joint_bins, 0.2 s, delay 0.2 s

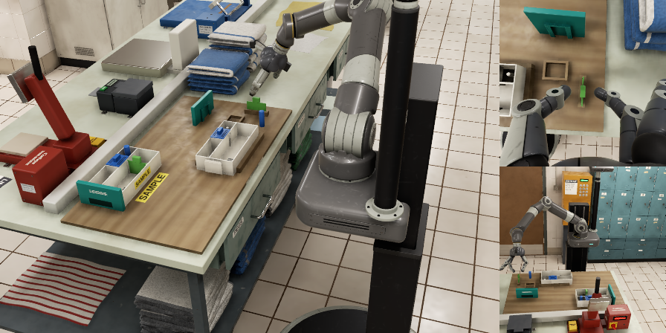R joints 93 53 50 85 -30 48 28, 495 -549 1006, 50 2 -87, -2 -100 -3, 42, tips 0 -34 176, 30 125 157, 0 32 178, -30 125 157. Torso joints 801. Base. Camera -147 1277 1946, 29 -78 -56, -95 -32 -5

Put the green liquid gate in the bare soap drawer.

127 131 126 129 128 124 128 59 128 131 128 128 128 128 128 125 128 128 128 128 128 128 128 128
